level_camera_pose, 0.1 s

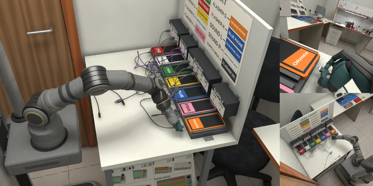R 161 935 862, 46 88 5, 14 -1 -99, 3, tips 16 28 90, 16 48 92, 5 38 53. Base. Camera 1760, -1 65 76, 100 1 0
R540734465546588505514499401003t500500500i500500500m500500500 B500500500

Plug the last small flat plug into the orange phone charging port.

R541734465545589506518498402000t501507496i501493496
